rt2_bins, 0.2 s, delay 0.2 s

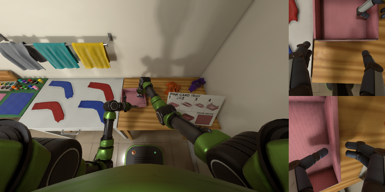R 628 -11 36, 4 -32 -95, 12 -94 33, 39, tips 0 -29 130, 12 27 130, -12 27 131. L 472 138 116, 43 -2 -90, 0 -100 2, 126, tips 0 76 145, 12 -74 147, -12 -73 147. Base. Head 0 57. Camera 103 1 869, 54 0 -84, 0 -100 0

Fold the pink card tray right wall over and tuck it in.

0 124 127 145 140 128 121 159 128 126 129 128 130 129 128 130 129 128 128 127 128 128 128 0 128 128 128 128 128 128 128 128 128 128 128 128 128 128
